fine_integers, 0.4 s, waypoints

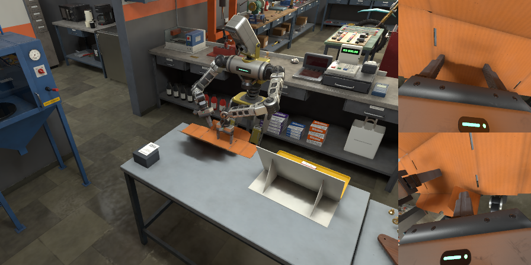R 374 -84 854, 3 46 -89, 6 -89 -46, 0. L 422 70 815, 0 0 -100, 5 -100 0, 90. Base. Camera 1669 894 1883, -63 -53 -56, -63 78 -3
37397,-8375,85421,-26594,-701,-554,0,42173,6959,81481,31401,834,72,8969,0,0,0

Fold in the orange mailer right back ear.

41437,-15806,85959,-25355,-155,-1723,48,41932,7188,80291,31468,599,1,9026,8,-2,-5
